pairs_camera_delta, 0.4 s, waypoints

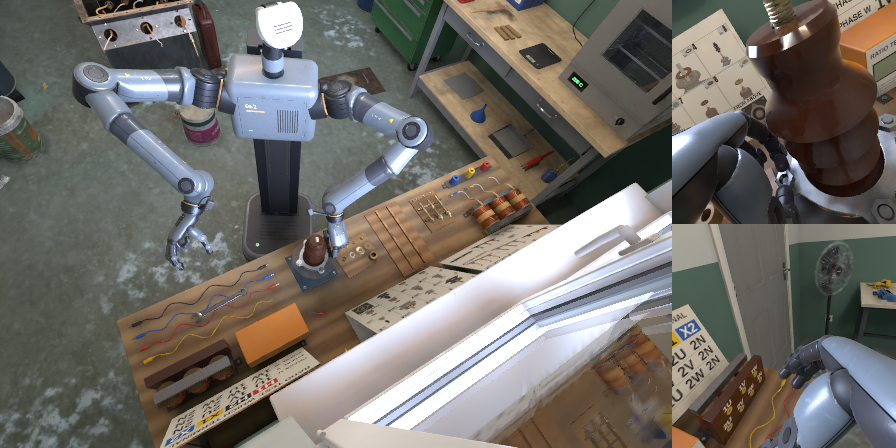R -419 99 1048, 26 85 46, -83 44 -34, 72, tips 17 2 124, 28 91 125, 6 91 124, -13 40 66. L -26 94 1338, -28 50 82, -47 -82 34, 5, tips 18 -30 107, 25 -59 109, 6 -44 67, -13 -41 60. Base. Camera 1344, 12 -46 -88

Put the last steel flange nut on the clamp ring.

R: position x=+0 y=+0 z=+0 grip=+1 thumb thumb_x=+0 thumb_y=+0 thumb_z=+0 index index_x=+0 index_y=+0 index_z=+0 middle middle_x=+0 middle_y=+0 middle_z=+0 ring ring_x=+0 ring_y=+0 ring_z=+0 | L: position x=+0 y=-1 z=-1 rotation rx=+0.0 ry=-0.1 rz=-0.1 grip=+6 thumb thumb_x=+0 thumb_y=+4 thumb_z=+0 index index_x=+0 index_y=-4 index_z=+0 middle middle_x=+0 middle_y=+0 middle_z=+0 ring ring_x=+0 ring_y=+0 ring_z=+0 | base forward=+0 left=+0 turn_left=+0.0
